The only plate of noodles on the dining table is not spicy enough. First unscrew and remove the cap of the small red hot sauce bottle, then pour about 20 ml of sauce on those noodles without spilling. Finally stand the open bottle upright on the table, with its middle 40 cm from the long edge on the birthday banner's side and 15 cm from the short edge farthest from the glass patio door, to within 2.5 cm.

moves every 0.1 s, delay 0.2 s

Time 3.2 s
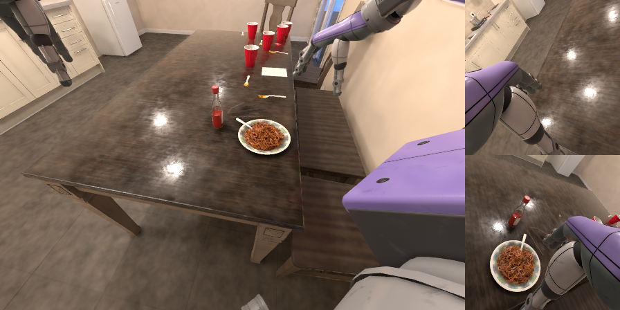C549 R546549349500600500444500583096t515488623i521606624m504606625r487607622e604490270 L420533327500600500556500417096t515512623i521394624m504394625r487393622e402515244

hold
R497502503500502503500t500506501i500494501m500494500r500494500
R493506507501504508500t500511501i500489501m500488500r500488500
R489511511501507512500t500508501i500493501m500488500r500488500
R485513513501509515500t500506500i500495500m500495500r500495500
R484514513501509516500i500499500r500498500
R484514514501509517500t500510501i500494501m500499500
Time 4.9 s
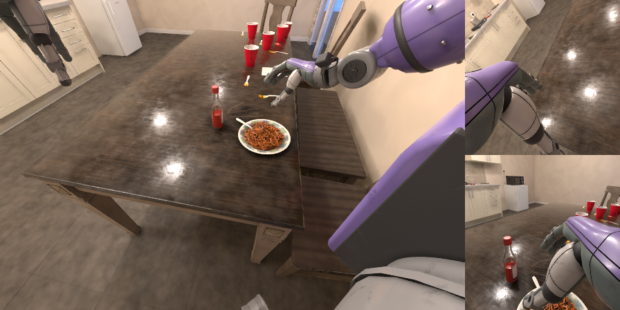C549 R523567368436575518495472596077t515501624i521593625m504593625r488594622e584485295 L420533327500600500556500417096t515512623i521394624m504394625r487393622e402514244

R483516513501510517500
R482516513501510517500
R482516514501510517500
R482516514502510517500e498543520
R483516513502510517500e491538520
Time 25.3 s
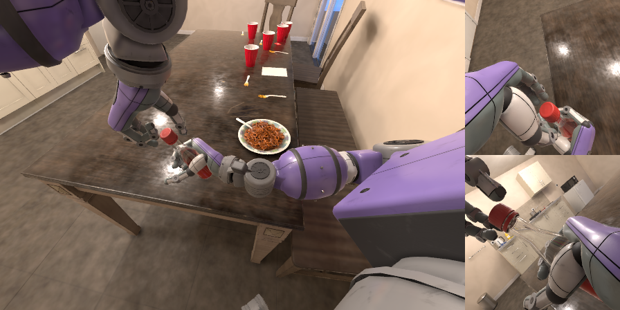C549 R457582311405519476472482594011t513500624i519529600m506523580r492522577e582570300 L464555308527594521596474490046t515484624i524423626m506423625r490460566e416497250

L495484496515552511500e463505463
L496488497515552512500e462513462
L497492498516553512500e463521461
L498496499516553511500e466527462
L499499499515552511500e473527467
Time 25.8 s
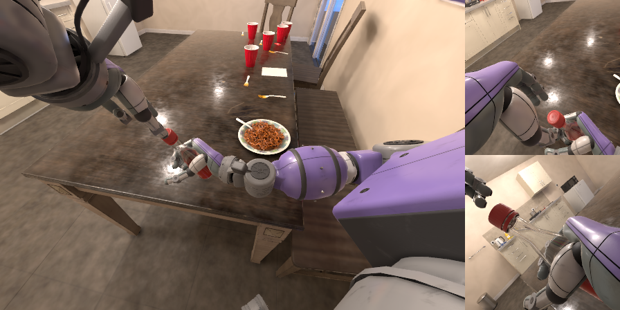C549 R457582311405519476472482594011t513500624i519529600m506523580r492522577e582570300 L461547306527594521545507411046t515484624i524423626m506423625r490460566e397500231

L500501500513545509500e483516475
L499501501511538507500
L499500501510535506500
L499500501509532506500
L499500502509531506500e495533507
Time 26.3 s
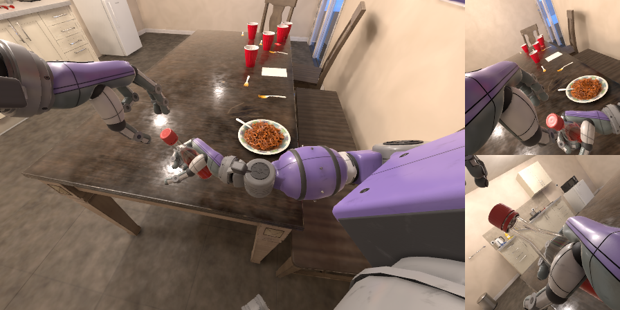C549 R457582311405519476472482594011t513500624i519529600m506523580r492522577e582570300 L461547306527594521466529411046t515484624i524423626m506423625r490460566e388509219

L500500502509532507500e497548515
L500501500510536508500e504553524
L500501500513543509500
L500502500514548510500
L501500501515552511500
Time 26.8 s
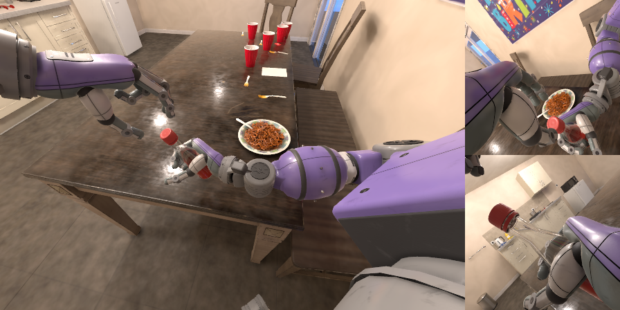C549 R457582312405519476472482594011t513500624i519529600m506523580r492522577e582570300 L461547306527594521417534456046t515484624i524423626m506423625r490460566e389530228

L501500500515551512500
L501500500513545511500
L500500500509534508500
L500501500505519505500e512492514
hold
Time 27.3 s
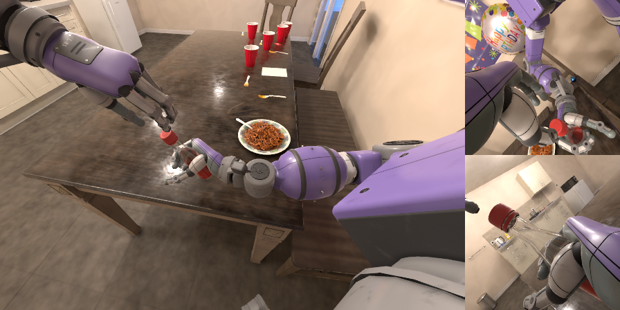C549 R457582311405519476473482594011t513500624i519529600m506523580r492522577e582570300 L461547306529593521410519540046t515484624i524423626m506423625r490460566e402533247

L500500500
hold
L500502501499500500500
L499507504498500498500
L498513506498501496500
